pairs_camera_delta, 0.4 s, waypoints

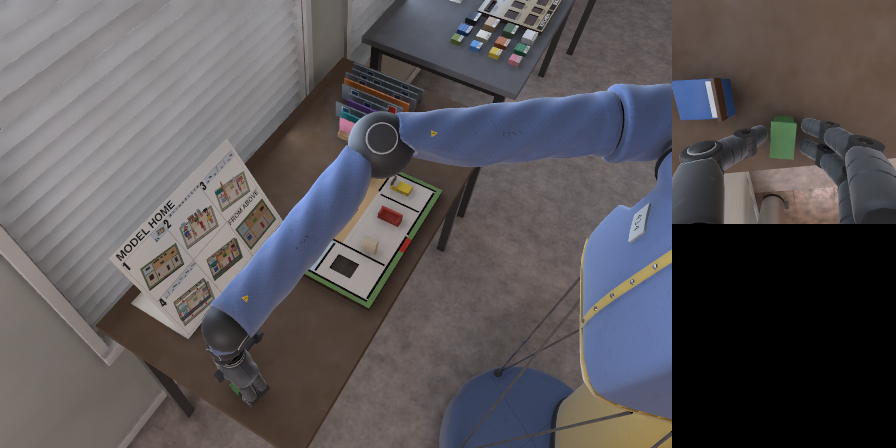R -220 370 1267, -2 55 83, 74 57 -35, 42, tips 0 -33 176, 15 32 178, -15 32 178. Base. Camera 1285, 1 -57 -82

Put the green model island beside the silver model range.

position x=+0 y=+0 z=+0 grip=-9 thumb thumb_x=+0 thumb_y=+5 thumb_z=+0 index index_x=+0 index_y=-5 index_z=+0 middle middle_x=+0 middle_y=-4 middle_z=+0 | base forward=+0 left=+0 turn_left=+0.0
